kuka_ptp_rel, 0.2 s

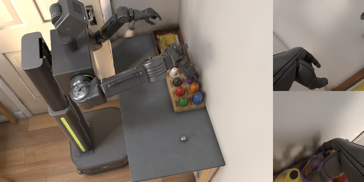R joints 103 0 -133 74 77 -75 146, 618 -60 74, 24 5 -97, 45 -89 6, 47, tips 13 9 105, 20 69 106, 5 69 105, -8 34 54, -18 33 49. L joints 5 23 8 138 19 -67 11, 508 268 196, 62 -2 -79, -79 3 -62, 17, tips 12 -19 105, 13 -61 106, 5 -36 62, -8 -34 55, -18 -33 50. Torso joints 685. Base. Camera 216 -834 1311, 6 52 -85, 97 -22 -6

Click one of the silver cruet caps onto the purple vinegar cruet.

R: GRIP(46.8)
R: SET_ring({ring_x 0.0, ring_y -0.1, ring_z 1.7})
R: SET_little({little_x 0.5, little_y 0.1, little_z 1.7})
L: GRIP(17.4)
